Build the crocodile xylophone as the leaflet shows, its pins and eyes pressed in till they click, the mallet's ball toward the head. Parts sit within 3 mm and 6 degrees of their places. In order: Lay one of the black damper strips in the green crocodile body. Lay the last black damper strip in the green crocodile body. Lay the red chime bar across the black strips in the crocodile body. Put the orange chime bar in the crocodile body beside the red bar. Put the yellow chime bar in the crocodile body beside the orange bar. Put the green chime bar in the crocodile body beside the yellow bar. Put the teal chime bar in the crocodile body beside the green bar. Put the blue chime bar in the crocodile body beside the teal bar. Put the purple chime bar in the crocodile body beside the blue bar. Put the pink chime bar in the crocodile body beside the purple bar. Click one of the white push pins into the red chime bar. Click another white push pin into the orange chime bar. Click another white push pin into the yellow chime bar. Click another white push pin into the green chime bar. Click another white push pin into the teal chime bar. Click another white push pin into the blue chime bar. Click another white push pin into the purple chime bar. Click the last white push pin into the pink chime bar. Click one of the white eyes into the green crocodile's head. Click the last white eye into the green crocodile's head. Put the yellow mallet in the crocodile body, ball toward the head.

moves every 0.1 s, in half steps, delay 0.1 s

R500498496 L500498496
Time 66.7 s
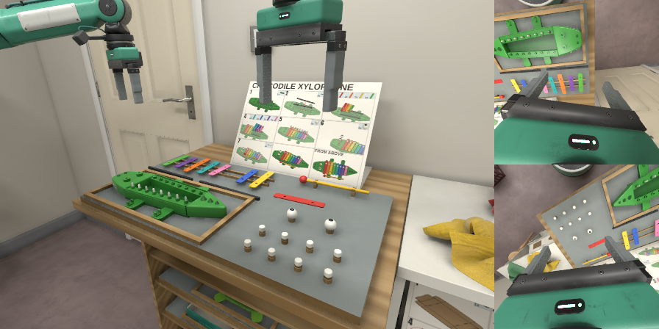C522 R514516353500600500435500576110e542475264 L418522438500600500435500576110e327482420

B501496500
B504487500
L502496496 B508473500
B511461500
B514451499
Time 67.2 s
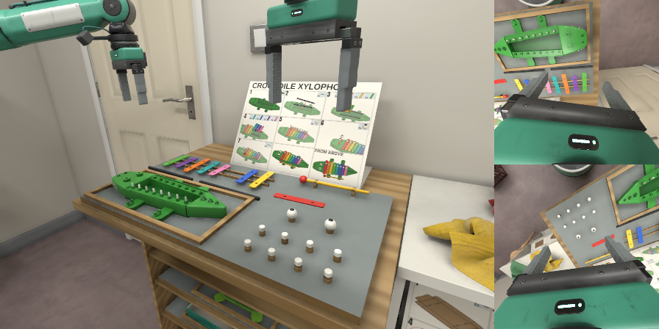C522 R519515349501600500435501576110e547475261 L424523434500600500435501576110e332482417

B516444499
B517439499
B516440500
B516444500
B514450499
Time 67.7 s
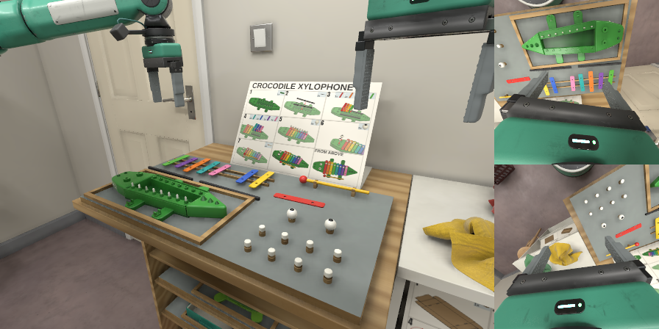C522 R547516330500600500436500576110e572475243 L451522416500600500435500576110e357482401

B512458499
B508470500
B505483500
hold
hold
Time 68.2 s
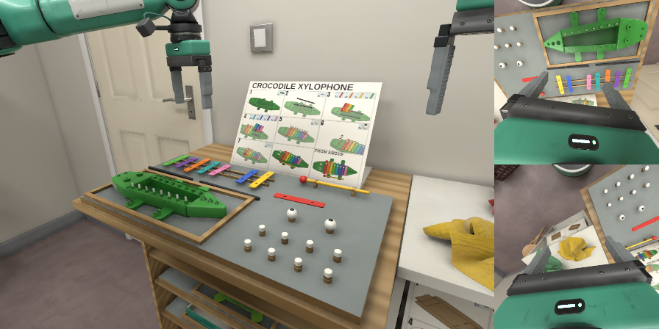C522 R562516320500600500436500577110e588475232 L466522406500600500436500576110e373482389

hold
hold
hold
hold
hold
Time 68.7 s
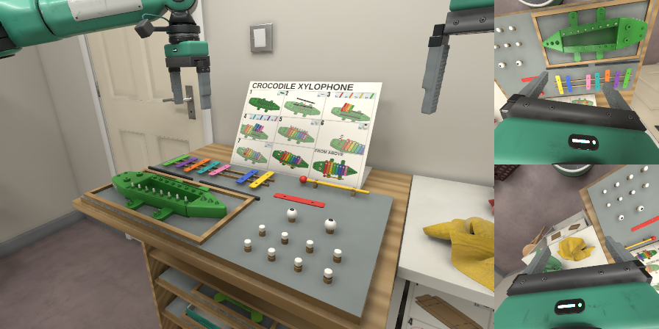C522 R561516321500600500436500577110e588475232 L465522407500600500436500576110e374482390

hold
R515498479500504500500 L484512513500516500460
R535498461500508500500 L471526527500532500460
R552498440500508500500 L455536538500538500460
R558498432500508500500 L448544548502540500460
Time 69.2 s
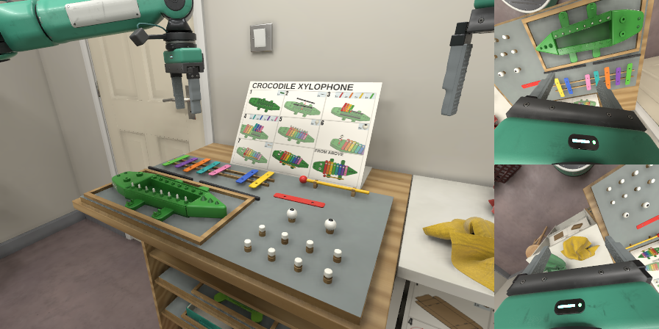C522 R565516316500600500438500579110e590475228 L461526411500600500448500585074e371484389

R554500436500510500500 L442550552502540500460
R540500453500508500500 L442550554502540500467
R521498475500504500500 L442550556500540500500
R508498490500502500500 L442550556500538500500
L442550554502538500500
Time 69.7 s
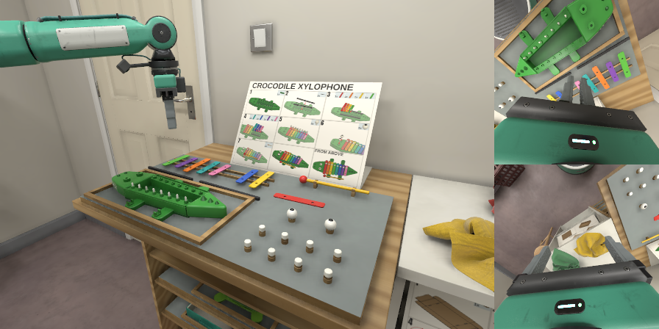C522 R576516304500600500443500582110e593477214 L446540426500600499482501598013e363490385

L442548552502540500500
L442548552502540500500
L444548554502540500500
L442550554502540502500
L442552554502540502500
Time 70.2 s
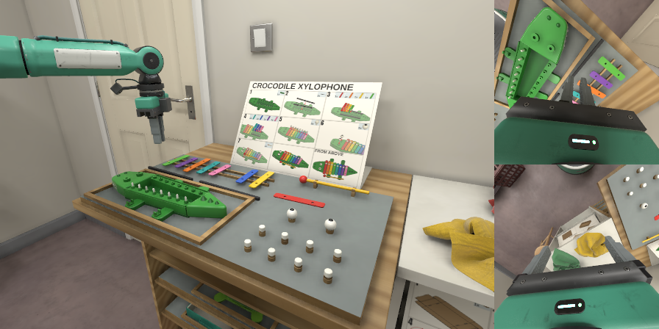C522 R576516304500600500443500582110e593477213 L431554441500600500518500598013e358493382

L446554550502540500500
L453554544500538500500
L469550529500538500500
L484540513502536500500
L494522502502524500500e508496506
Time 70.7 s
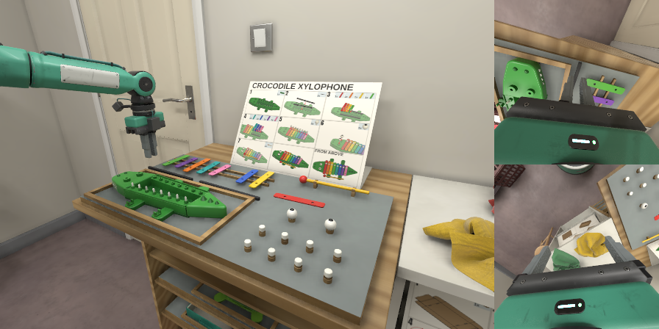C522 R576516305500600500443500582110e593477213 L420569453500600499551501586013e360494383

L498504498502510500500
hold
hold
hold
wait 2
R500496494 L502492496
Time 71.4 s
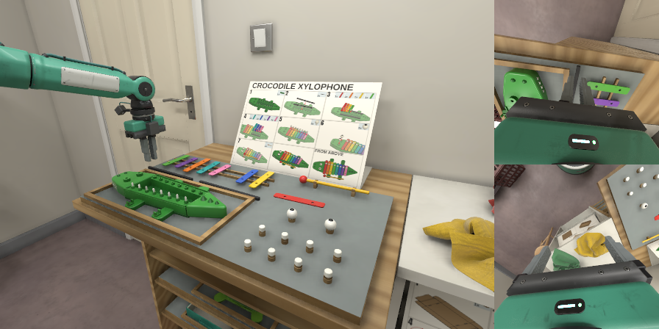C522 R576516304500600500443500582110e593477213 L420571453500600500557500582013e360494383

hold
hold
hold
L502510498
L504522498
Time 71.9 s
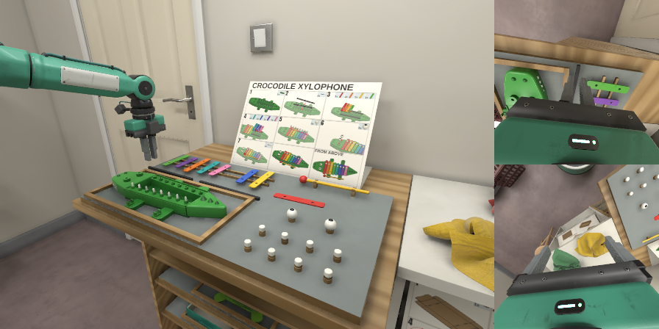C522 R576515304500600500443500582110e593477213 L420570453500600500557500582013e360494383

L502528498
L500526496
L498520496
L500510496
L500504498
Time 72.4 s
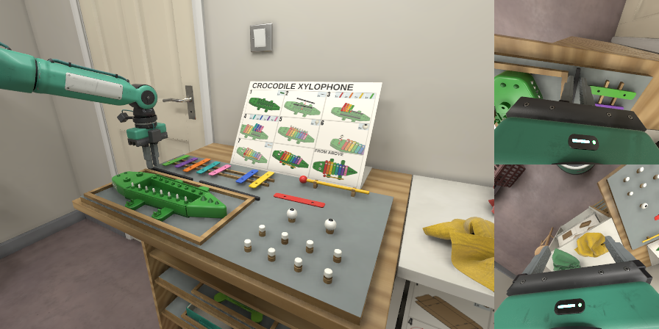C522 R576515304500600500443500582110e593477213 L420577453500600500557500582013e362494384

hold
hold
L500496496500500500487
hold
hold
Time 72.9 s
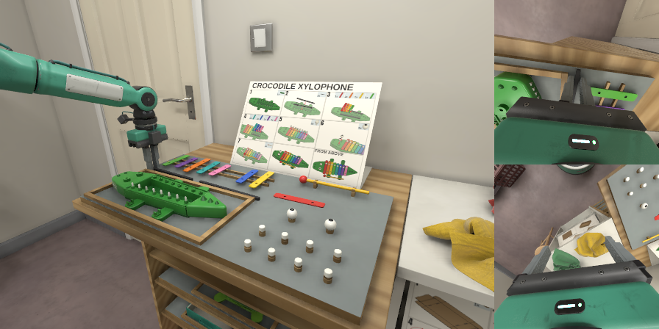C522 R576515304500600500443500582110e593477213 L420578453500600500557500582007e362494384

hold
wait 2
L500482498
L502466494
L507448482
L515438467
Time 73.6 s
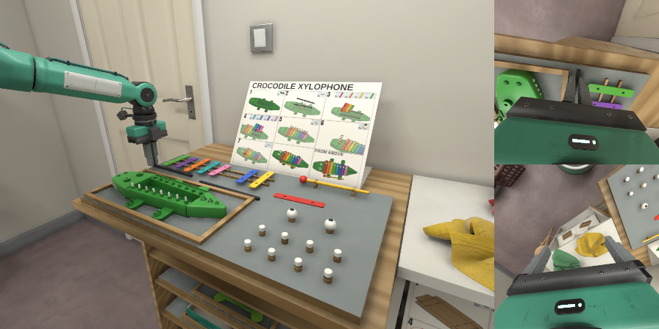C522 R576515304500600500443500582110e593477213 L421573452500600500557500582007e361494384

L528446443500502500500
L538464425
L543480413
L545490410498502500500
L541498415
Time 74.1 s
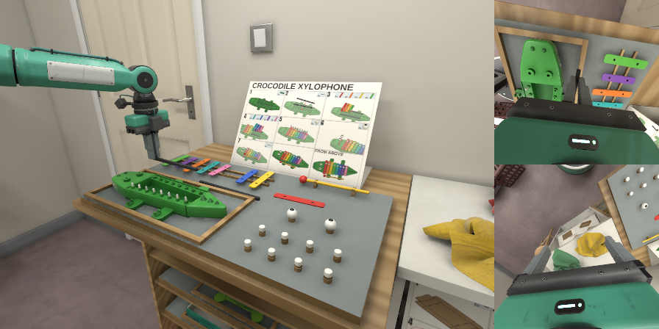C522 R576515304500600500443500582110e593477213 L429564435500600501558499582007e355494379

L538502425
L526508445500502498500
L517512463
L507508482
hold
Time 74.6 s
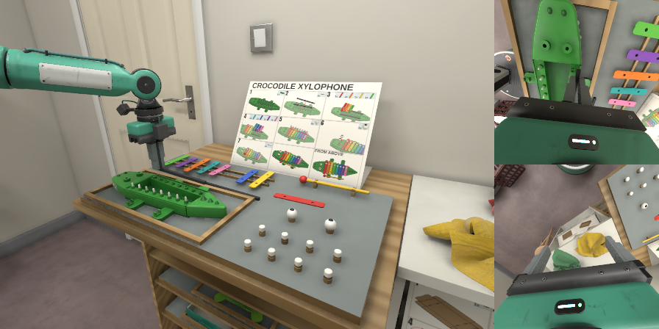C522 R576515304500600500443500582110e593477213 L436566421500600501559499581007e353494378

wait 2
L500498498
L500502498
L502506498
L500508498
L500510498
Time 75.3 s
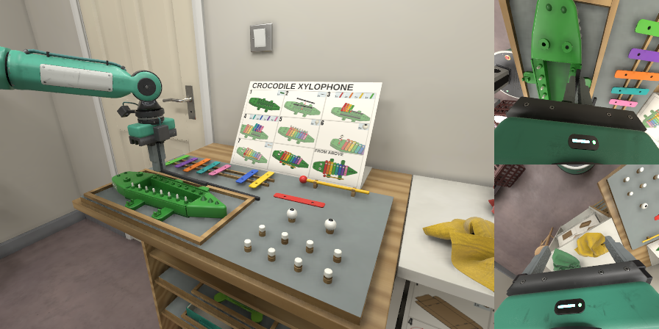C522 R576515304500600500443500582110e593477213 L437567421501600500559499581007e354494379

L500510498
L500508498
L500506498
L500506496
L498502494
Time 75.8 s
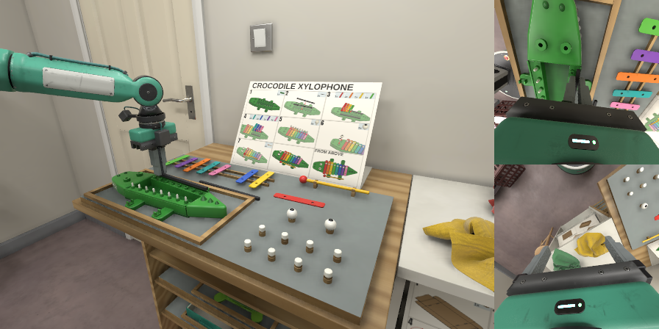C522 R576515304500600500443500582110e593477213 L437570421500600500559499581007e354494379

L496500492
hold
L498498496
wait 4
L498498496
hold
hold
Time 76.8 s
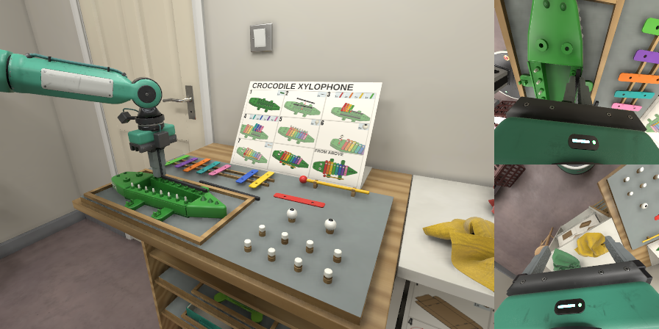C522 R576515304500600500443500582110e593477213 L436571420501600501559499581007e354494379

hold
L498498496498500500510
L498498496498500500507
L500496496
L502482498
L506470498
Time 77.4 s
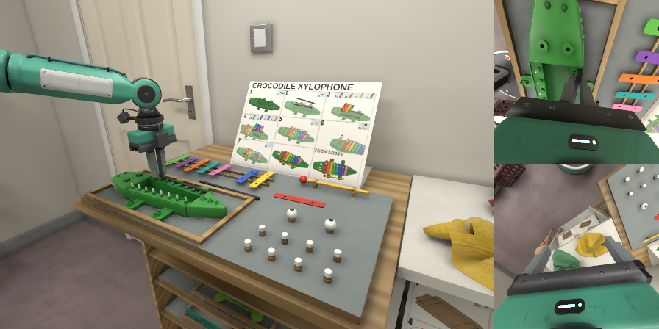C522 R576515304500600500443500582110e593477213 L436571420501600500559500581014e353494379

L530470497
L560476496502498500500
Re500502502 L590486497e574490548
L608496496
L612502496500498500500
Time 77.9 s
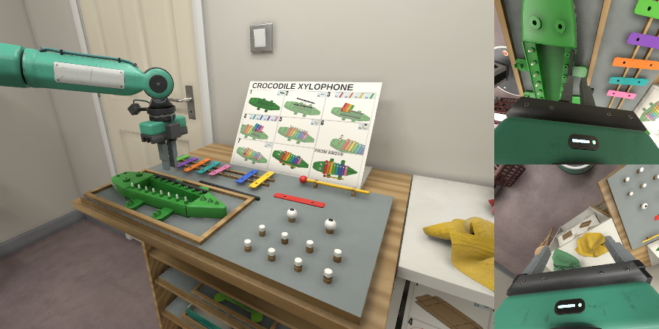C522 R576515304500600500443500583110e593477213 L447565420501600500558500581014e361493384

L600512495
L570522496500498500500
L538528495
L514520498
hold
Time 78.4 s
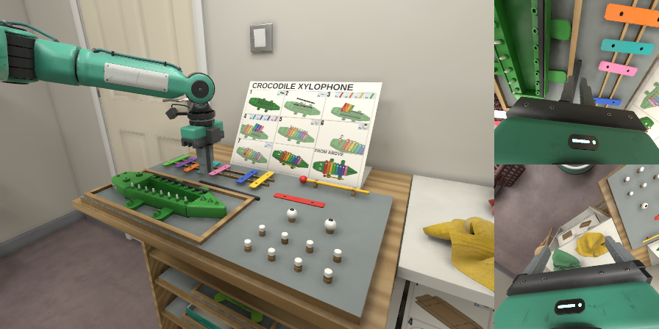C522 R576515304500600500443500582110e593477213 L469570419500600500557500582014e381493393

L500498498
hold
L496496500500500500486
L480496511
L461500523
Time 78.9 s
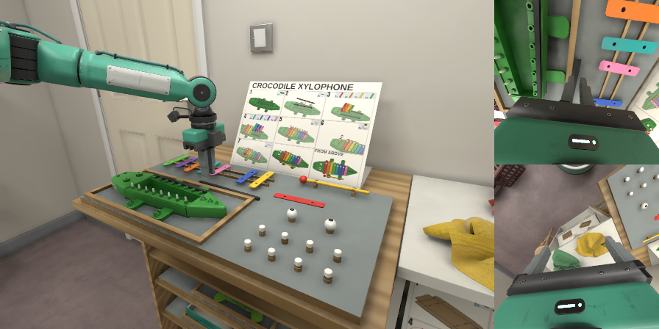C522 R576515304500600500443500583110e593477213 L469571419500600500557500582001e381493393

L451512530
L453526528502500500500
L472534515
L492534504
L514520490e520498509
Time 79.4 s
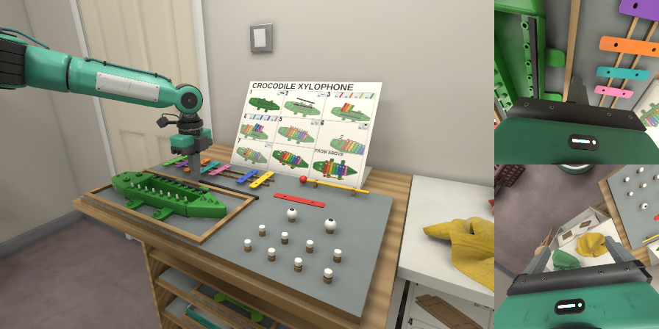C522 R576515304500600500443500582110e593477213 L459577426500600500557500582000e375495391

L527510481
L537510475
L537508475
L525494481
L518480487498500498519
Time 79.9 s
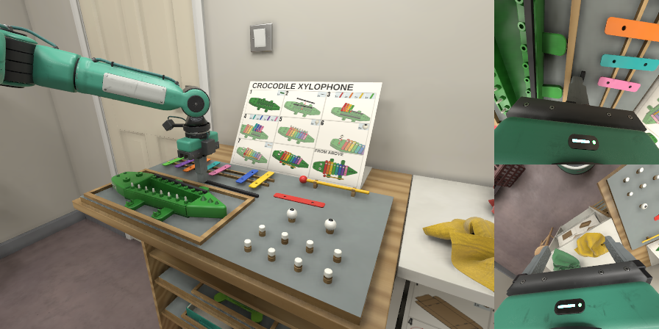C522 R576515304500600500443500582110e593477213 L465577422500600501557499582000e380494393

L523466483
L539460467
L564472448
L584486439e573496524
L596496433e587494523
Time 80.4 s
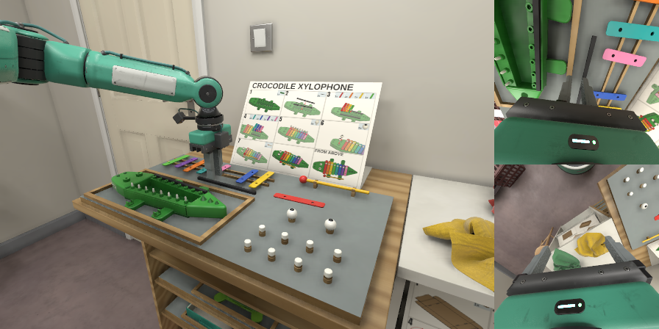C522 R576515304501600500443500583110e593477213 L476571414501600500557499582019e385493394

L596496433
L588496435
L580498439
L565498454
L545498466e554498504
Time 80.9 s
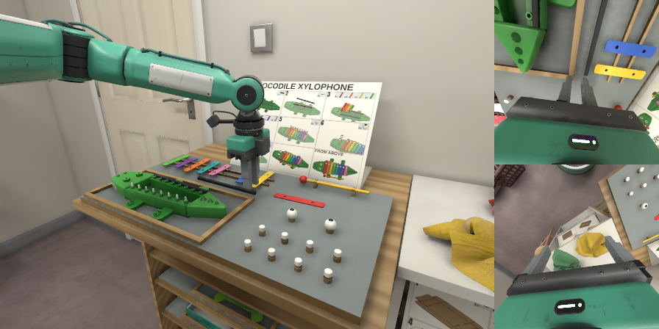C522 R576515304500600500443500582110e593477213 L500571397500600500557500582019e406493398

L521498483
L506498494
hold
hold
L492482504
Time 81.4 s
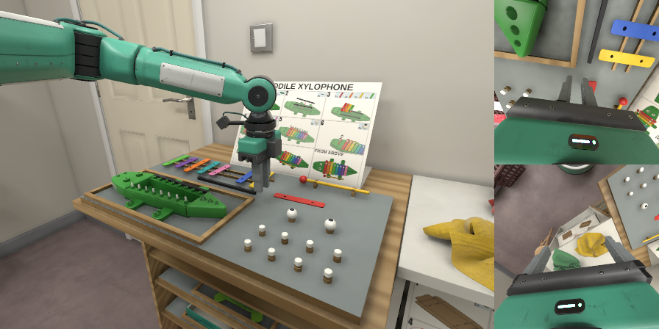C522 R576515304500600500443500582110e593477213 L504571395501600500557500582019e412493399

L482468515
L461466533
L440478550
L428490562500498500500
L428498566e446500492
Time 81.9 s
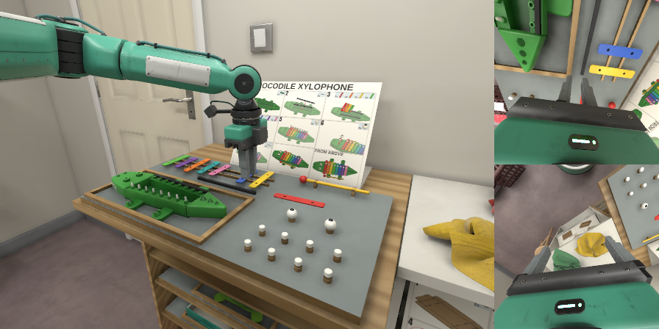C522 R576515304500600500443500582110e593477213 L495565403501600500557500582019e404491398

L434508560e454502492
L442514550e466506493
L461524531e480508495
L479524517
L492516504502498502500
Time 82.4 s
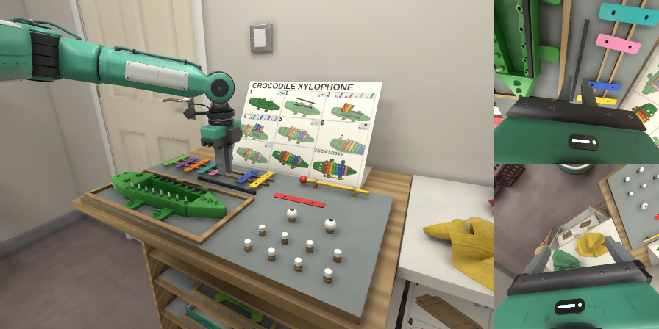C522 R576515304500600500443500583110e593477213 L481569417501600500556500583019e391492396

hold
hold
hold
L500508498
L500520498
L500528498
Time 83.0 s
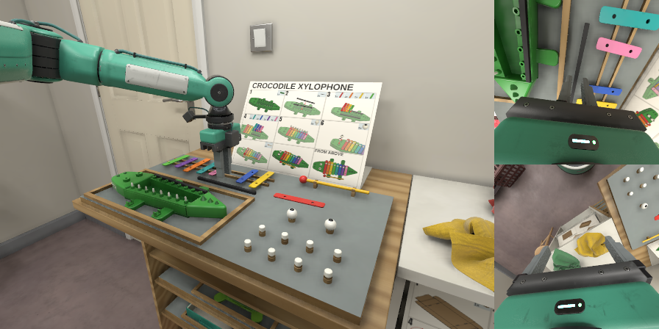C522 R576515304500600500443500582110e593477213 L480571417500600501555499583019e391493396

L500526498
L500520496
L500510496
hold
hold
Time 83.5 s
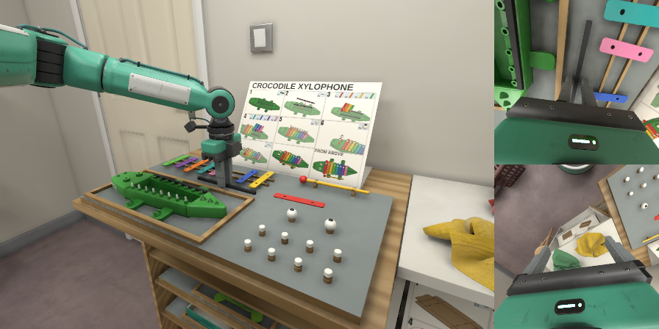C522 R576515304500600500443500582110e593477213 L480578417500600500555500583019e392495396

L500498498500500498481
hold
hold
hold
hold
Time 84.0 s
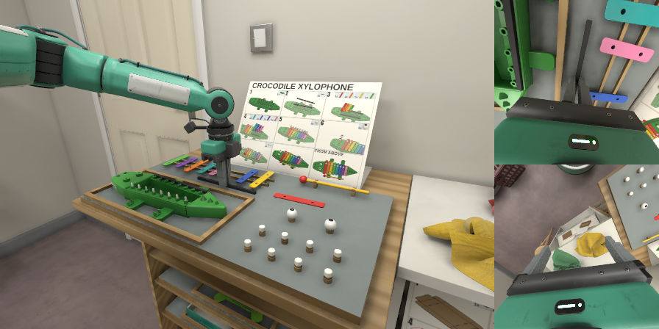C522 R576515304500600500443500582110e593477213 L480578417501600500555499583007e392495396

hold
L498478498
L494458494
L475440481500498500500
L453436466500496500500
L426450452500496500500e425486472
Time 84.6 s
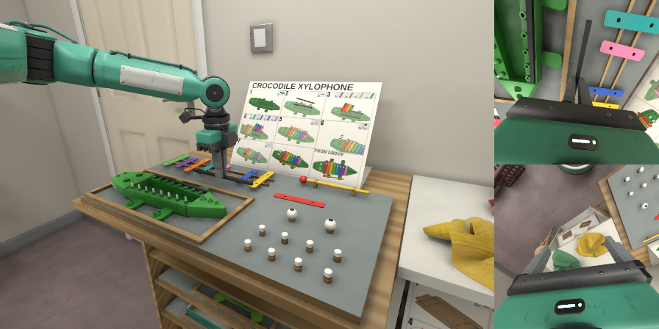C522 R576515304500600500443500582110e593477213 L477569415501600501555499584007e388493395

L410470441500496502500e415494467
L404486437498496502500e409502459
L406494437498496502500
L410498439498496500500
L416502443500496500500
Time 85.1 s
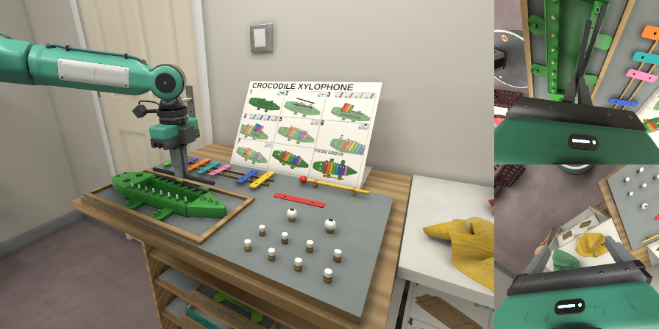C522 R576515304500600500443500582110e593477213 L453564401501600501551499586007e364493386

L435508456
L457514469500496502500
L481510485
hold
hold
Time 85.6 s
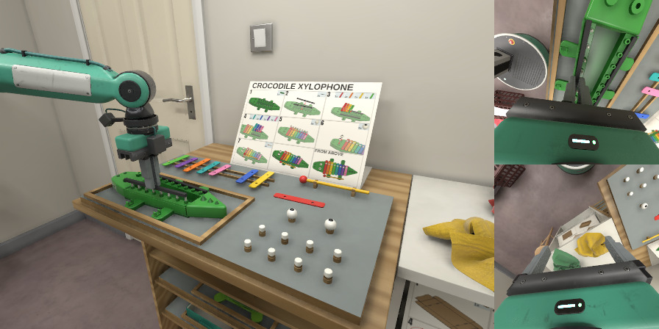C522 R576515304500600500443500583110e593477213 L441566393500600501549499587007e350494376

hold
hold
L498502496
L498506496
L498508496
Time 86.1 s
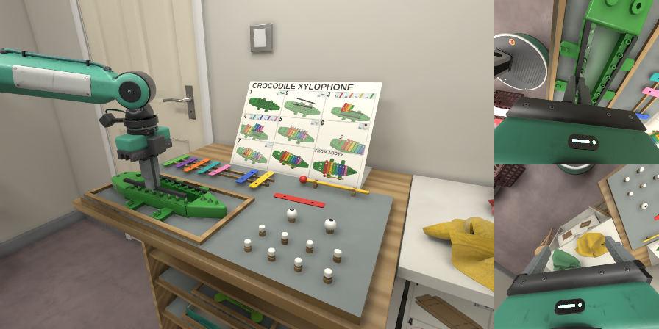C522 R576515304500600500443500582110e593477213 L441567393500600501549499587007e350494376

L498508498
L500508498
L500508498
L500508496
L500508496
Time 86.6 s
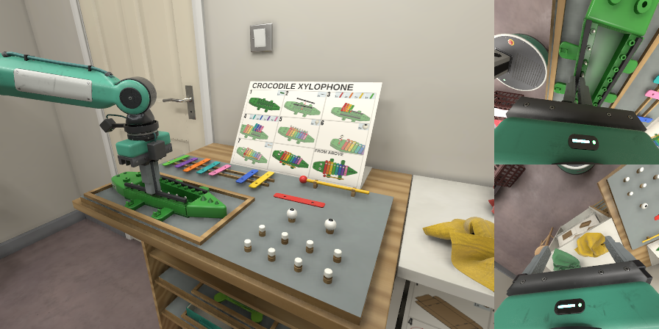C522 R576515304500600500443500582110e593477213 L440570393500600501549499587007e350494376

L500504498
L502500502
L502500504500500500500
hold
hold
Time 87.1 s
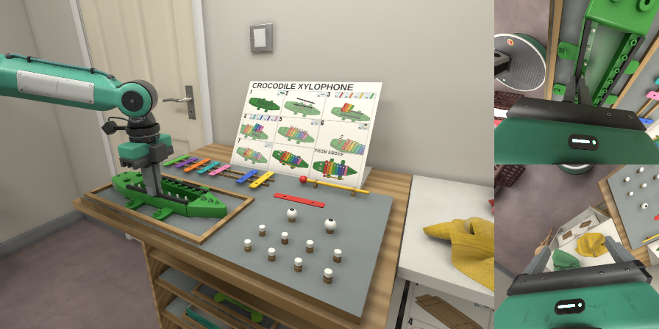C522 R576515304500600500443500582110e593477213 L441571394500600500549500587007e351494377

hold
L500496498500500500510
L500496498500500500507
L500496498
L500486498
L504472498502500500518
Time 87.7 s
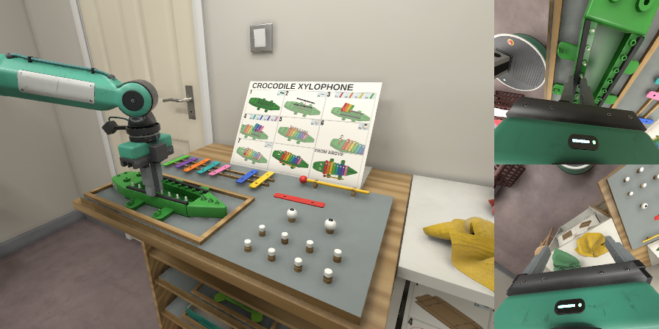C522 R576515304500600500443500582110e593477213 L441571394500600500549500587014e351494377

L522468497
L544474497500500500500
L574484500
L596492501e590492561
Re500498500 L606496498e606488563
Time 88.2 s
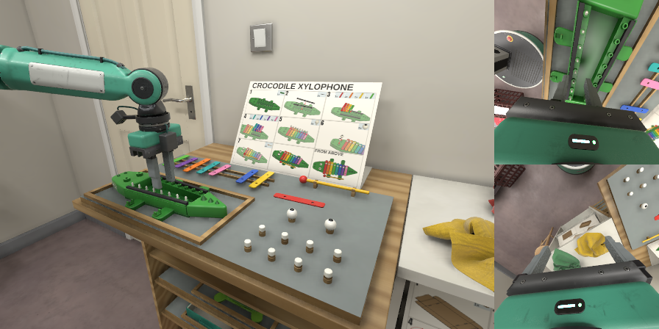C522 R576515304500600500443500583110e593477213 L450565394500600501549499587032e358494382

L606498498e610490554
L606498498e610494546
L606496498e607492538
L606496498500502498500
L604498501
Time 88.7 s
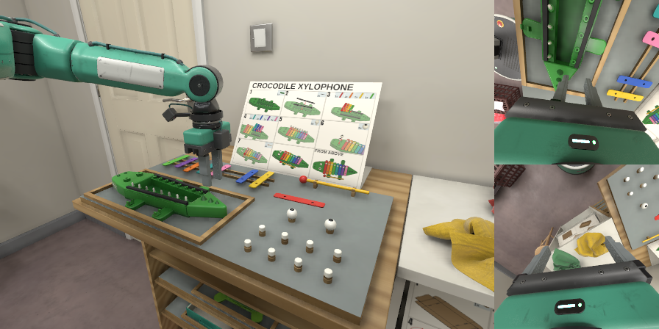C522 R576515304501600500443500582110e593477213 L478565394500600500549500587032e386491395

L606498500
L608498498
L606498498
L604500501e608500500
L598506501e604504495
